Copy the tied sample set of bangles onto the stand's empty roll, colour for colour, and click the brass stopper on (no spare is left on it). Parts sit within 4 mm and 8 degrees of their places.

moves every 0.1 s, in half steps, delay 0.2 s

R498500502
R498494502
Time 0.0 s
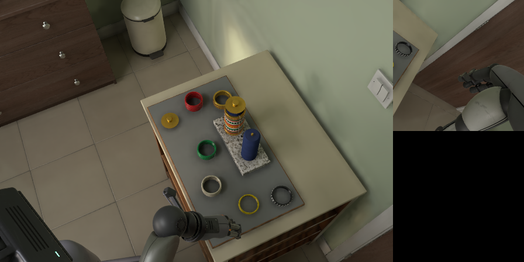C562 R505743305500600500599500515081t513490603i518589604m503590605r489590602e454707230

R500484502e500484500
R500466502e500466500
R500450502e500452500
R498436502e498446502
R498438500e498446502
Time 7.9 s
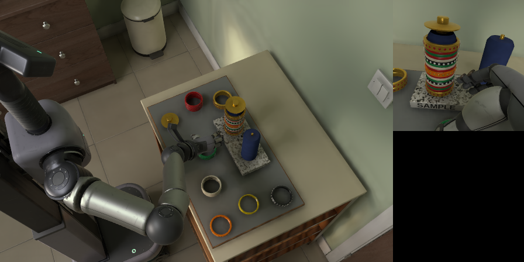C562 R498799400501574567600494505081t512492604i518586605m503587605r490587602e474731305

R478518608500514500500e535526621
R480520625500522500500
R485522631500528500500
R494522626500532498500
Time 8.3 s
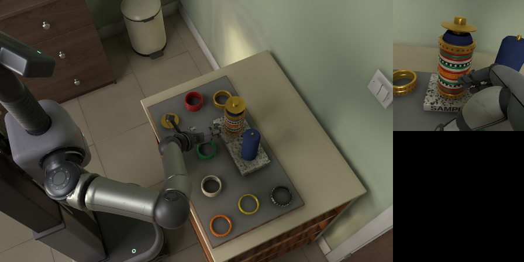C562 R496801411504574567600493502081t512490603i518586605m503589605r489589602e479732318

R501522617500530498500
R512518596500526500500
R522514575500522500500
R535510548500518500500
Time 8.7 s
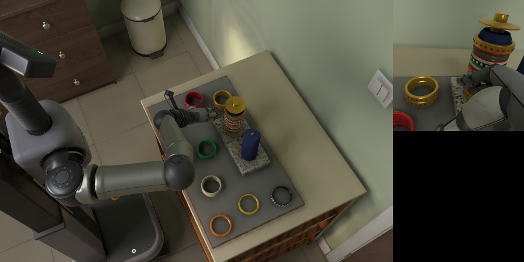C562 R495805432515574565599493485081t512490603i518585606m503589605r489589602e480739344

R545508527500514498500
R555512512500510498500
R560516507
R551524512500504500500
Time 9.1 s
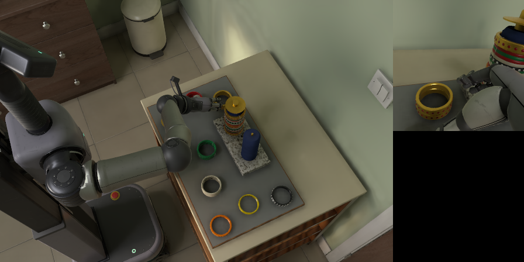C562 R500808442522574563596493474081t512490603i518585606m503589605r489589602e478742355

R538528518
R520522516
hold
hold
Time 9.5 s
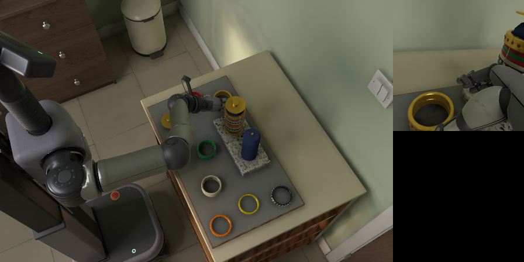C562 R510812444524574562596493471081t512490603i518585606m503589605r489589602e476745358

hold
hold
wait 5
Ri501503499r500493501
Rm501501500r500468497
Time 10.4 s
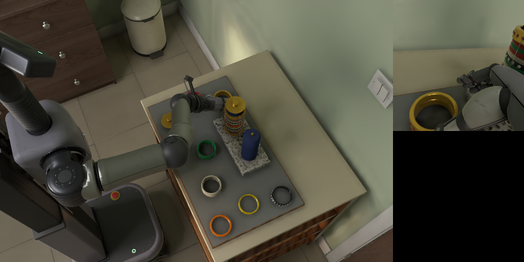C562 R511813445524574562595493471081t512490603i518585605m503589605r489589602e476747359

Rt500499500i502504499m502501500r501448475
Rr502454458
Rr502475460
hold
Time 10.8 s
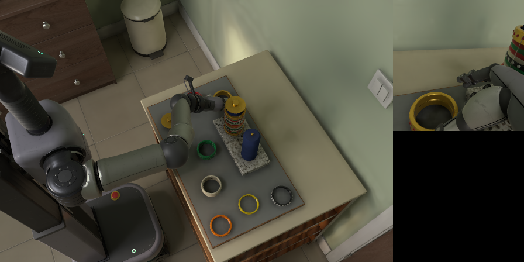C562 R511813445524574562595493471081t512490603i519587605m505589605r491547591e476747359

Rr501499492
Rr500500495
R499506506t500501500i500499500m500499500
R504520517
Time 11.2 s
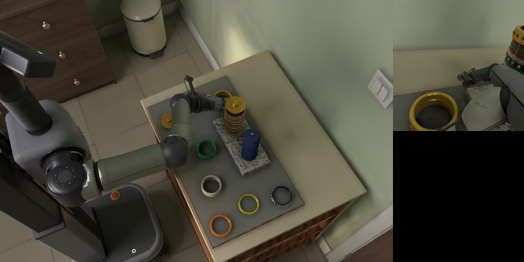C562 R511813445524574562595493471081t512489603i520589604m505589605r492533559e476746359

R509534527500498500500
R512542534
R509536527
R504520517
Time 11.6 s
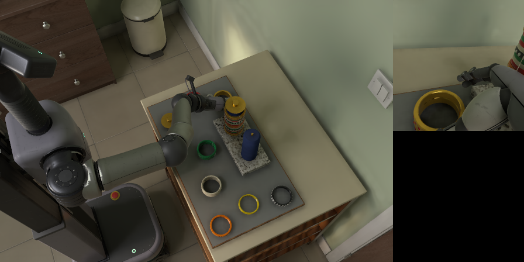C562 R512817448524574562596493471081t512491603i520588604m505589605r492533556e474749362

R501506506
hold
hold
hold
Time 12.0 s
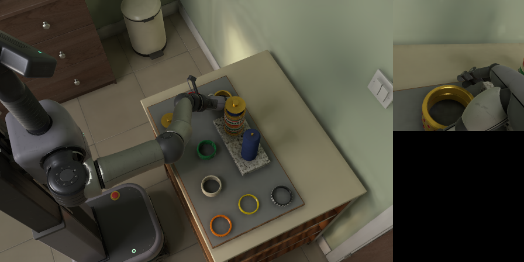C562 R513821451524574562596493472081t512491603i520588604m505589605r492533556e472753366

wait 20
Rt500508501i500494501m500496500
Rt500509501i500492501m500489500
Rt500509501i500492501m500490500
Ri500495500m500495500
Rt500504501i500499500m500501500
Rt500508501i500498500m500498500r500501498
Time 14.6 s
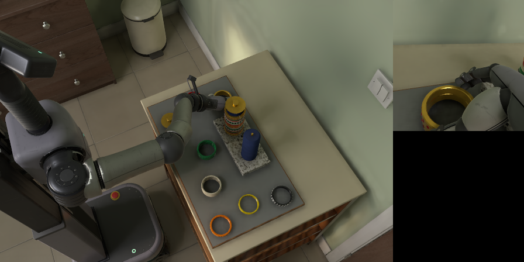C562 R513821451524574562596493472069t512498604i520580605m505580605r492533556e472753366

Rt500510501i500498501m500496500r500500497
Rm500494500
R498494500i500498500m500493500r500500498
R498476500i500498500r500500498e505492491
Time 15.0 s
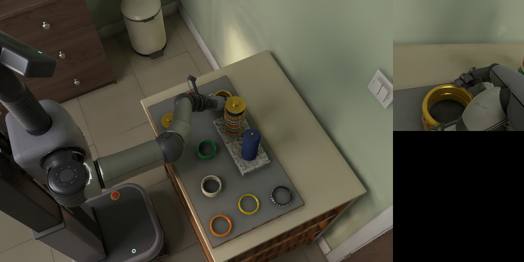C562 R513821451524574562596493472066t513502605i519578606m505582605r492534554e472753366

R498452498r500500498
R494418495500502500500r500500498
R491392491500504500500
R487374489500508500500r500500498
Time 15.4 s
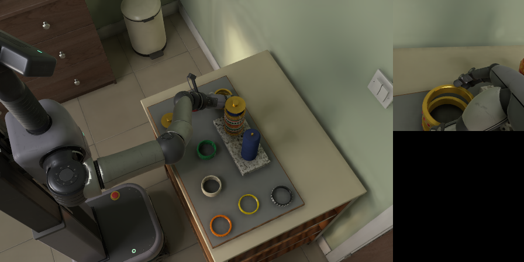C562 R513816451524574562596493472065t513502605i519576606m505582605r492534551e473751365

R486370484500510500500
R488374479500512500500e511428469
R493384469500512500500r500501498e510434465
R503394454500512500500e511442453
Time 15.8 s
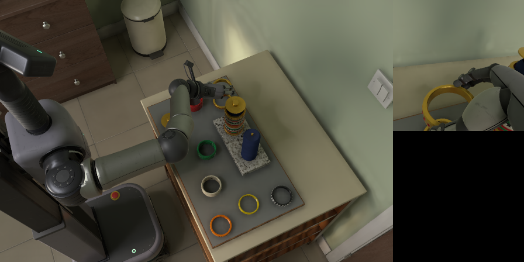C562 R511796448527574561594493467064t513502605i519576606m505582605r492534549e476739360

R515400439500514500500e510442443
R524416426500514500500e511454433
R531430419500514500500r500501499
R538448412500514500500
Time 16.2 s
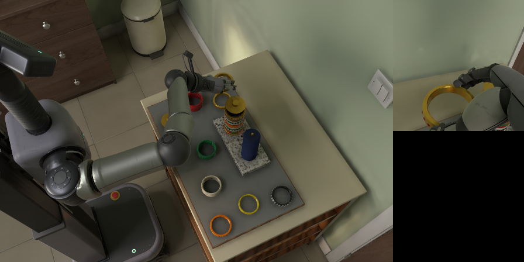C562 R513778440531574559592493460064t513502605i519576606m505582605r492535548e478728353

R542462408500514500500
R543478404500514500500
R545490402500512500500
R545506400500512500500
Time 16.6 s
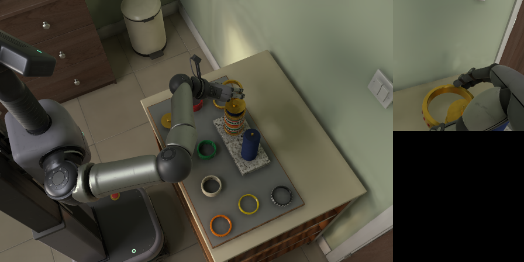C562 R520769425536574557588493453064t513502605i519576606m505582605r492536547e479723340

R547518399500512500500e497518421
R548534397498512500500
R548544397498510500500
R540544412498508500500
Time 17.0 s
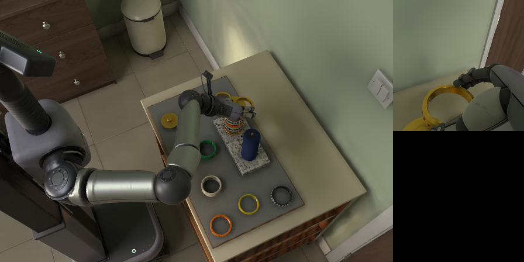C562 R528771408540574554585494447064t513502605i519576606m505582605r492536547e479722327

R530536431
R517522460
hold
hold
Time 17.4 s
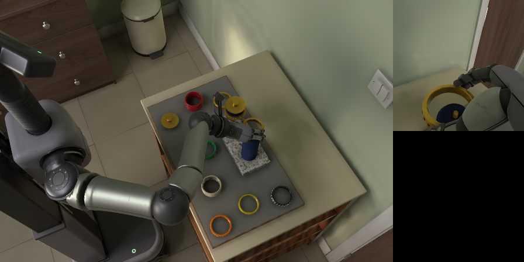C562 R535778393542574552582493443064t513502605i519576606m505582605r492536547e478726316

hold
hold
R496510502
R492520501
R492532503
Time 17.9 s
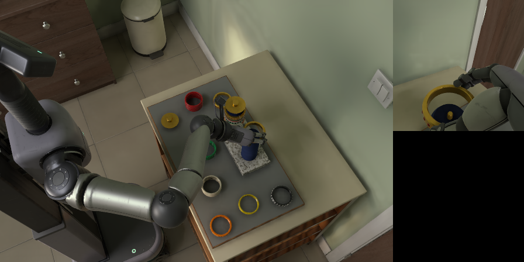C562 R536779392542575552582493443064t513502605i519576606m505582605r492536547e477727314

R494538503
R498558502
R498578502t499506500r500501500
R498596502
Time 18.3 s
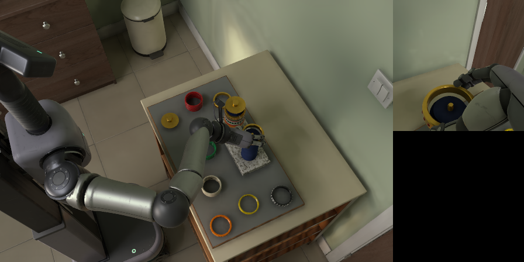C562 R535783392542575552582493443064t513502605i519576606m505582605r492536547e478729315

R498606502
R498610502e505562525
R498608502
R496594500
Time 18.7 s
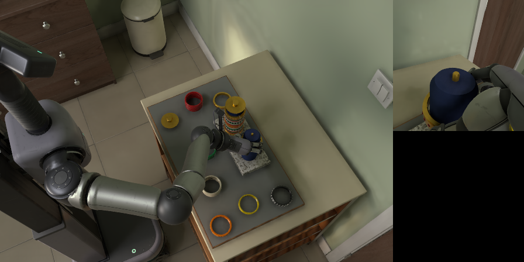C562 R535798392542575552582493443065t512502605i519576606m505582605r492537547e479735318

R496576502
R496548500
hold
hold
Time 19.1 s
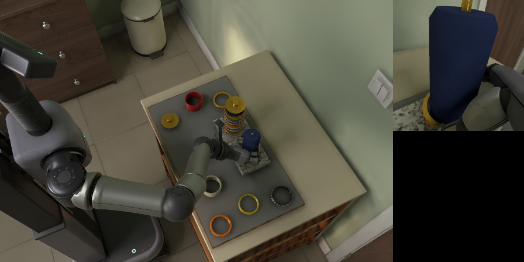C562 R535815392542575552582493443065t512502605i519576606m505582605r492537547e480745323

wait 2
R498496502t500504500m500496500
Rt500499500m500499500
R500494502t500498500i500502500m500502500
R496492500t500497500i500503500m500503500
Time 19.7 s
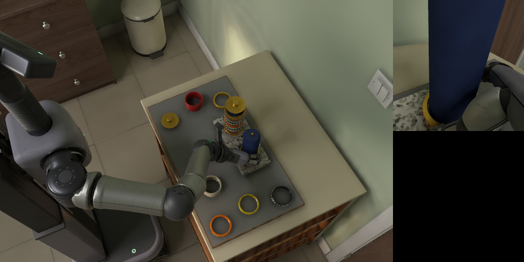C562 R535818392542575552582493443065t512501605i519576606m505582605r492537547e480746324

R485486486t500497500i500505500m500504500
R471480473t500494500i500507500m500505500r500499502
R452474462502496500500t501494500i500507500m500502500r500499504
R436470461502494498500r500499504
